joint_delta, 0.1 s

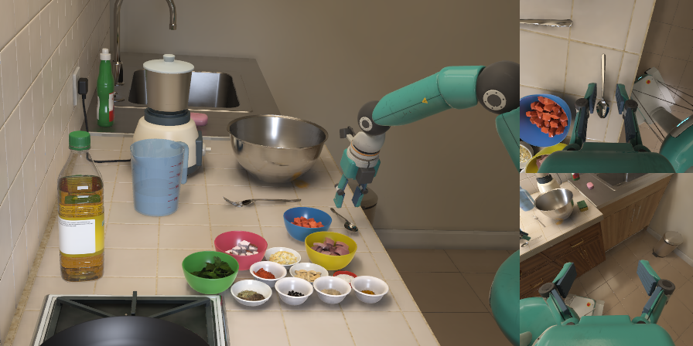R joints 45 -40 124 43 59 103, 318 -331 308, 83 19 -52, 21 -98 -3, 96. L joints 3 21 103 -11 40 145, 533 230 56, 27 -20 -94, -59 -81 0, 32. Torso joints 508. Camera -175 1521 696, 55 -74 -38, -78 -62 8

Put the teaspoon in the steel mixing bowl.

R502500500501502499500 L500535487487481513500
